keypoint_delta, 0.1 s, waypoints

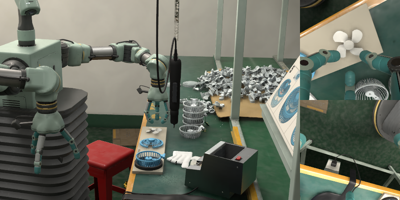R -295 614 1379, 0 100 0, 23 0 97, 142, tips 0 -82 147, 71 41 147, -71 41 147. L 38 716 2021, 0 100 0, -1 0 100, 37, tips 0 26 147, 23 -13 146, -23 -13 147. Base. Camera 786, 0 30 95, 100 -1 0

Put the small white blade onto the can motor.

R500500500 L497512499502500495501500506t500495499i497501499m504502498 B500500500
